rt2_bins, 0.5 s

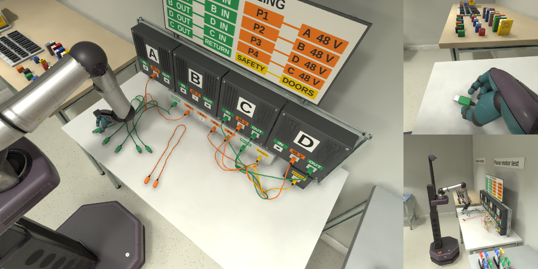R 405 168 820, -53 24 -81, 41 91 0, 16, tips 15 25 124, 15 68 125, 7 43 74, -10 40 66, -21 39 60. Base. Camera 145 -603 1760, 47 32 -83, 60 -80 3

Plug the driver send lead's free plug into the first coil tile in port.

0 127 128 127 128 128 128 225 129 131 129 128 126 129 128 128 128 128 128 128 128 128 128 128 128 128
